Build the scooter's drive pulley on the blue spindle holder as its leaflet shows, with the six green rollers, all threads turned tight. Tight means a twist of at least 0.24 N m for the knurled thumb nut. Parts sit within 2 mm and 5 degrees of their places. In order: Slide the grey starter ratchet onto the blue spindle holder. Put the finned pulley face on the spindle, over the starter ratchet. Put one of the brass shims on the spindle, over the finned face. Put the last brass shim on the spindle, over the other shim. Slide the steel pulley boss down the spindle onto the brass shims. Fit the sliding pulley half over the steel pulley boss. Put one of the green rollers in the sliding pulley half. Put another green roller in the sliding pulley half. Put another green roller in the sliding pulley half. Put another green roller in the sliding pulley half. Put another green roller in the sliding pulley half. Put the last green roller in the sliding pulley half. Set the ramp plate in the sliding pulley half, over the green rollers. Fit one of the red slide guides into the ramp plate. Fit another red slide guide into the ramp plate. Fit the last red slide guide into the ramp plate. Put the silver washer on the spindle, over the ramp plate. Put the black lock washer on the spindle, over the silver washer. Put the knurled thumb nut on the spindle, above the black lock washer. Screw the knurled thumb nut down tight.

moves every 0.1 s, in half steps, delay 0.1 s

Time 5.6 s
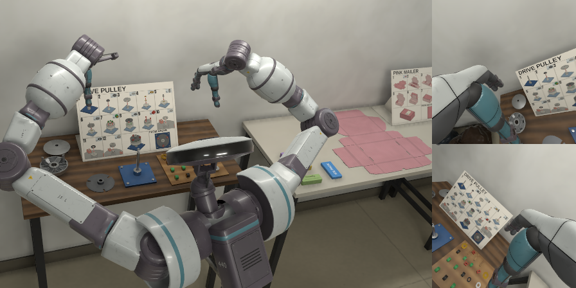C537 R531756660500600499437501578119t521486652i530630654m506630655e645763639 L416749626500600501563500422119t521514652i530370654m506370654e393744508

hold
R500496500 L500494500e499510506
R500484498e489502506 L500484498e501516518
R500468498e480500510 L502468498e503516527
R500456498e475492512 L502456498e507508530
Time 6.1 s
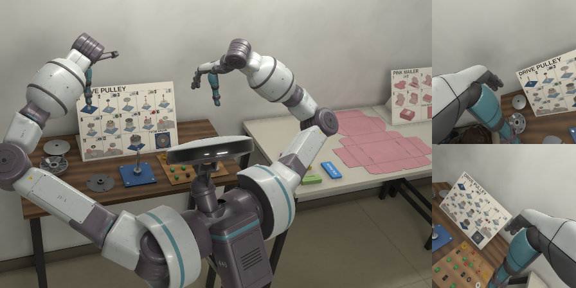C537 R531754659500600500437500578119t521486652i530630654m506630655e644763639 L416747626500600501563501422119t521514652i530370654m506370654e393745510

R500450500e478482510 L502448500e509498528
R502452498e480476507 L500452500500500502500e510492524
R500452500502500500500e485472505 L500452500e509482518
R500454500e489468502 L502456500e509480516
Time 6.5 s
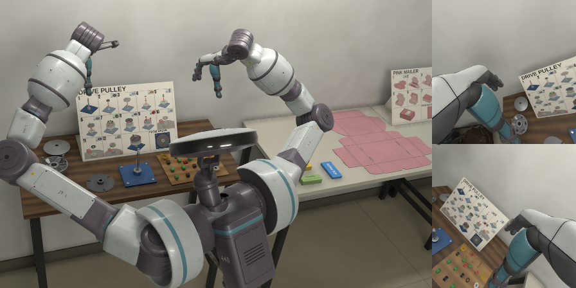C537 R531743659500600500437500578119t521486652i530630654m506630655e639758641 L416735626500600501563501422119t521514652i530370654m506370654e396744516

R500456500e489468502 L502456500e509478516
R500456500e489466502 L500456500e509478516
R500460500e487468502 L500458500e508476514
R500460500e492468501 L500462500e508478512
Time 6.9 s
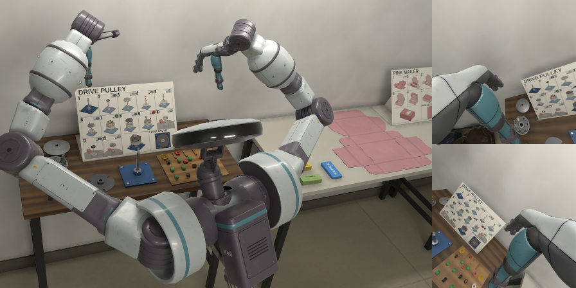C537 R531735659500600500437500578119t521486652i530630654m506630655e637753642 L416727626500600501563501422119t521514652i530370654m506370654e397741518

R500460500e492468501 L500460500e510478510
R500456500e492464501 L500458502e512478514
R498454500e489464502 L500454502e513480517
R500462502e490468500 L500462502e513484517
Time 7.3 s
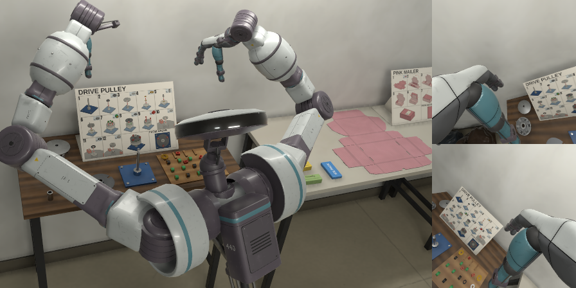C537 R531727659500600500437500578119t521486652i530630654m506630655e636747642 L416719626500600501563501422119t521514652i530370654m506370654e399736520

R500470502e496470499 L498472502e512490512
R498480502498500500500e501476496 L500482502e512498514
R498494502e496490499 L500496502498500500500e510512514
Le508516514
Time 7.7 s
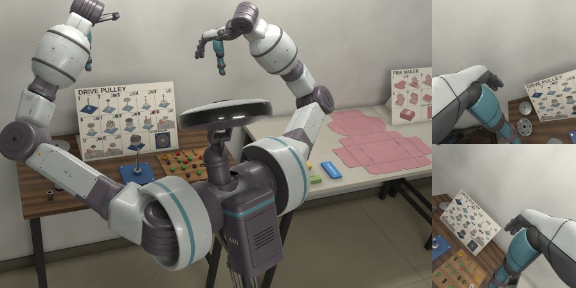C537 R531721659500600499437500578119t521486652i530630654m506630655e635741642 L416713626500600501563501422119t521514652i530370654m506370654e402734524

hold
hold
hold
L500498498
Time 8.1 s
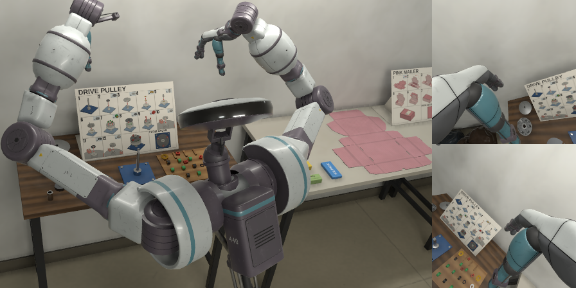C537 R531722660500600499437501578119t521486652i530630654m506630655e635741642 L416714627500600500563500422119t521514652i530370654m506370654e403736525

L500494498t500497501i500503501m500503500
L498488498500502500500t500494501i500507501m500507500e494482487
L497494495500508500500t500490501i500510501m500510500e488480475
L492514486500514500500t500489501i500510500m500511500e478490455
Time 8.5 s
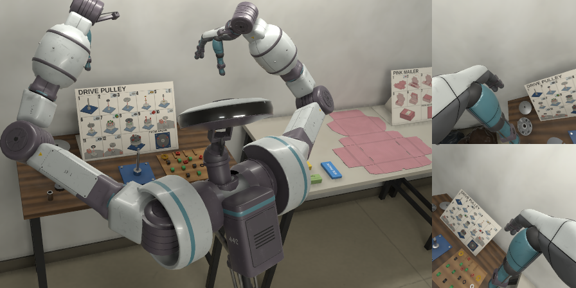C537 R531722660500600499437501578119t521486652i530630654m506630655e635741642 L415713626500600500562500422114t522509653i530376655m506374654e402735525

L488546477500522498500t500489500i500510500m500511500e466510431
L482570468502530498500t500489500i500510500m500511500e463538424
L479592461500538498500t500490500i500511500m500511500e466568422
L477608459500544498500t500490500i500511500m500511500e470586419
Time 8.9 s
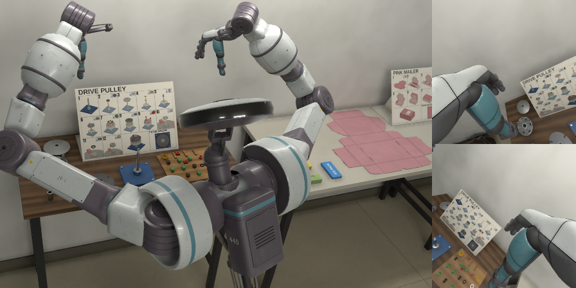C537 R531721660500600499437500578119t521486652i530630654m506630655e635741642 L413723622499600500548501412086t522495653i530389655m506388654e397736514

L477612459500546498500t500489500i500511500m500511500
L477612457500546498500t500490500i500510500m500510500
L479614458500546498500t500492500i500504500m500505500
L477614457500546498500t500498500i500503500m500504500e496586432
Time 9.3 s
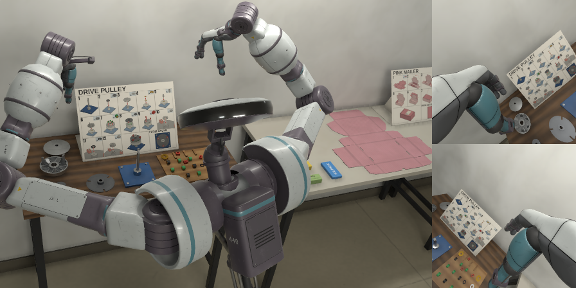C537 R531721660500600499437500578119t521486652i530630654m506630655e635741642 L408747613499600501515501401060t522482653i530403655m506402654e391757494

L479616461498546498500t500498500e501584437
L478616463498544498500i500504500
L482616468500540498500t499500500i500501500
L483616468500538498500t500499500
